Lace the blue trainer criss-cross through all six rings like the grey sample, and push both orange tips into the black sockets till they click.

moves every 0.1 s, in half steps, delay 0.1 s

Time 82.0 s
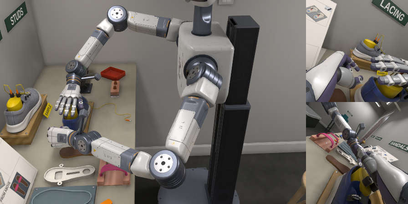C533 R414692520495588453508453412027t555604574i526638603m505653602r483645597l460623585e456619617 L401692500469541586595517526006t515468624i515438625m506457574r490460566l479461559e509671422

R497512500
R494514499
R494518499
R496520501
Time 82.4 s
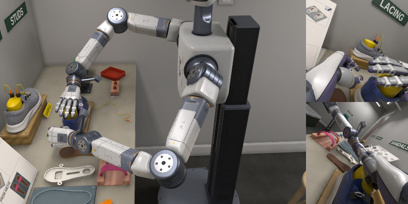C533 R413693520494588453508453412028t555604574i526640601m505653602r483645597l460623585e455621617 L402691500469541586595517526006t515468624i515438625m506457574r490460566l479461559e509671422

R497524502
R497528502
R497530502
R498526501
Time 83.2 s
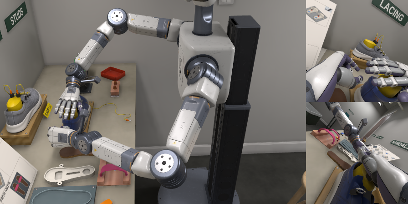C533 R412695520493589454509455411028t555604574i526640601m505653602r483645597l460623585e455622616 L402691500469541586595517526006t515468624i515438625m506457574r490460566l479461559e509671422

hold
R500504500
R501484502
R505460507497500495500
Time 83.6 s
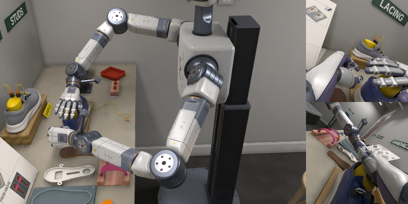C533 R412695520493589455508455411028t555604574i526640601m505653602r483645597l460623585e455621616 L402691500469541586595517526006t515468624i515438625m506457574r490460566l479461559e509671422

R512440514502502496500
R529434531511506495500e524424530
R543440548518508495500e534410537
R550448558523510494500e543404536
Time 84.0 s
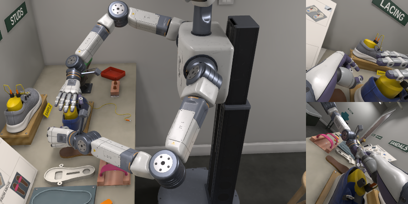C533 R416684525495591459504459409028t555604574i526640601m505653602r483645597l460623585e460607622 L401692500469541586595517526006t515468624i515438625m506457574r490460566l479461559e509671422

R550452560525510494500e548406530
R546458555524510493500e549414522
R541464547521508495500e544430513
R525480529
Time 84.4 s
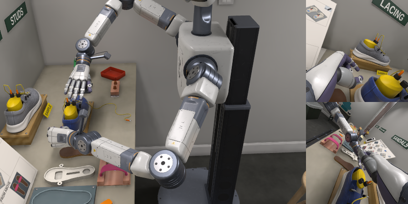C533 R425675536496596473497472404028t555604574i526640601m505653602r483645597l460623585e467593627 L401692500469541586595517526006t515468624i515438625m506457574r490460566l479461559e509671422

hold
hold
hold
hold
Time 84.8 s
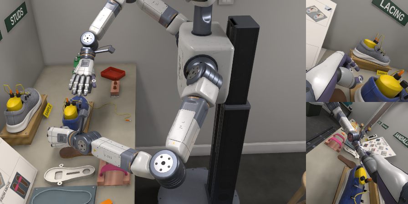C533 R428673540496597478495477403028t555604574i526640601m505653602r483645597l460623585e471588628 L401692500469541586595517526006t515468624i515438625m506457574r490460566l479461559e509671422

hold
hold
R500500500e496512512
Re493526525
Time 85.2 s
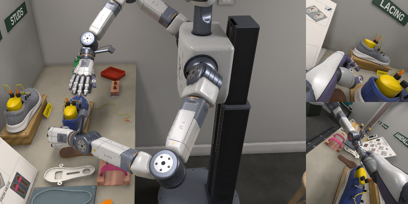C533 R428673540496597478496478403028t555604574i526640601m505653602r483645597l460623585e471588628 L402692500469541586595517526006t515468624i515438625m506457574r490460566l479461559e509671422

Re491536533
Re491540533
Re492542530
Re492544530
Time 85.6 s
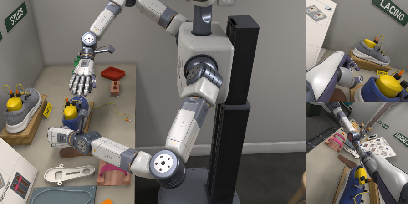C533 R428673540496597478496478403028t555604574i526640601m505653602r483645597l460623585e469594634 L401692500469541586595517526006t515468624i515438625m506457574r490460566l479461559e509671422

Re492548530
Re492548527
Re493552525
Re493556525
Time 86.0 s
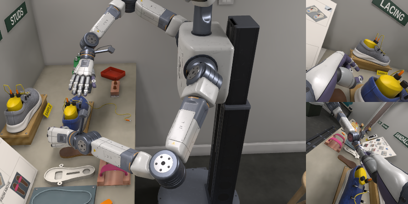C533 R428673540496597478496478403028t555604574i526640601m505653602r483645597l460623585e468603639 L401692500469541586595517526006t515468624i515438625m506457574r490460566l479461559e509671422

Re493564525
Re493568522
Re494566516
Re495568511
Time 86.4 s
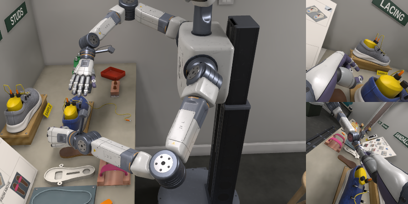C533 R428673540496597478495478403028t555604574i526640601m505653602r483645597l460623585e466616644 L401692500469541586595517526006t515468624i515438625m506457574r490460566l479461559e509671422

Re496576508 Le499496498
R500500500502500499500e496572505
R500500500e497542500
hold
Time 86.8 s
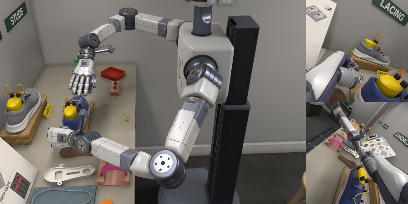C533 R428673540496597478495478403028t555604574i526640601m505653602r483645597l460623585e466630646 L401691500469541586595517526006t515468624i515438625m506457574r490460566l479461559e509670422

hold
hold
hold
Rt501500500
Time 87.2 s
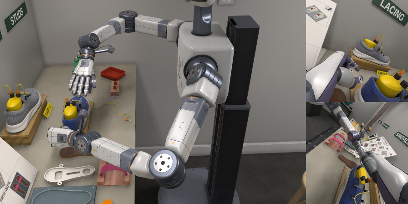C533 R428673540496598478495478402028t555604574i526640601m505653602r483645597l460623585e466632646 L401692500469541586595517526006t515468624i515438625m506457574r490460566l479461559e509670422

Rt511492504i498499501m499493507r500499502
Rt523467520i494487511m499458523r500479516l501492508
Rt513438538i491474519m500411510r504427519l506459519
Rt480415545i492471518m502405472r507401485l515425501
Rt442413530i495480510m502436453r507422455l517428468
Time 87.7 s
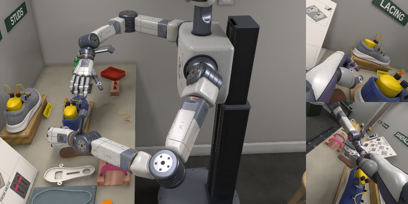C533 R428673540496598478495478402026t576562602i519620617m504585623r485596620l465597602e466632646 L401692500469541586595517526006t515468624i515438625m506457574r490460566l479461559e509670422

Rt446443513r504467455l506458459
Rt466470499l506490471
Rt489489497m500499494r500499493l504500493
R504502502499500498500t495505500i500494502m500500496r500500495l502501496 Lt500499500
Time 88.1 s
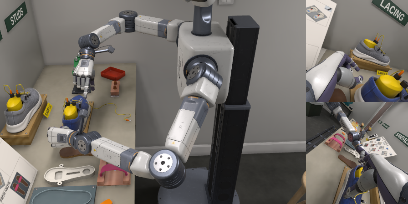C533 R428673540496598478495478402069t519491624i515606624m506544578r490540571l477539562e466632646 L401692500469541586595517526006t515468624i515438625m506457574r490460566l479461559e509670422

R526516506498504497500t497514500i500488502 Lt500495499i501504499m500500499r500499499l500500499
R551534510497508492500t498515498i500488502 Lt499500500i500499500m500499500r499500500l500500501
R572548515498510490500t499512493i499488496r500500499 Lt500496499i500503499m500500499r500500499l500499500
R581554518496512488500t500512486i499490491 Lt500497499i500503499m500500497r500500497l500499498
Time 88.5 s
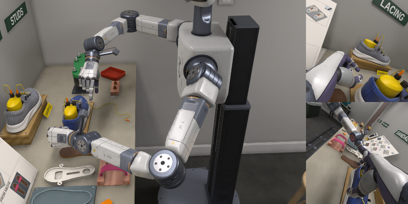C533 R435677541499597477491477403050t515504623i515593626m506544575r490540567l479539559e467632649 L401692500469541586595517526003t515466624i516439625m506456574r490460565l479461559e509670422

R583556517496512488500t501510485i501488484 Ll501500497
R582554516498512490500t501511489i501489486e522484528 Lm500500497r500500497l501500497e498500501
R567540504499506491500t501512495i501490491e504424502 Lm500500497r500499498l500500498
R542528504500504493500t501509498i501490497e491374470 Lm500500497r500499498l500499498
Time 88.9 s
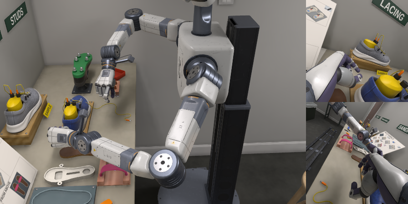C533 R452688544504597475481476405028t516518608i516577609m506544575r490540566l479539559e473633657 L401692500469541586595517526000t515463623i516443624m506456570r490460562l479461556e509670422

R521520505504506495500t501510499i501489499e488382459 Lt500503501i499496501m500500504r500500504l500500504
R516522508504506495500e492414461 Lt500499500i500499500m500500503r500500503l500500503
R520522508502504496500i501495500e492438461 Lm500500501r500500501l500500501
R522522507502504496500i500496500e491442455 Li500502500m500500497r500500497l500500498
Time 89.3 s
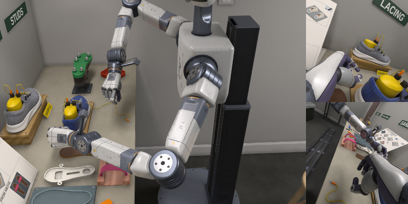C533 R457693545508597476478478405011t517529606i517566608m506544575r490540566l479539559e471612650 L401692500469541586595517526000t515464623i516441624m506456572r490459564l479460558e509670422

R522520504504504495500t500495500i501497499m500500499r500500499 Lm500500497
R524528503507504493500t500496500i500498500r500501500 Lm500500497r500500497l500499498
R524540503513506491500t500498500i500499500e482462432 Lt500505501i500497501m500500502r499499503l500500502
R522548504515506490500t500503499i500497499m500500499r500500499l500500499e478482437 Lm500499504l500500502
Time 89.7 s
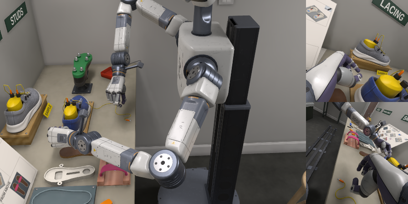C533 R462698546511597479474482405012t517526606i518564608m506544574r490540566l479539559e469600640 L401692500469541586595517526000t515462623i516443624m507456568r490459561l478460556e509670422

R520548503516504488500t500501500i500499500m500500501r500499500l500499500e478500452
R514542502515504490500t500502499i500497499m501500500r500500499l500500499e481510462 Lm500500502r500500502l500500501
R510538500516504491500t500502501i500501501m500500501r500500501l500500501e483510465 Lm500500502
R506530498513502494500t500502500i500499500r500501500e486508470 Lr500501501l501500501
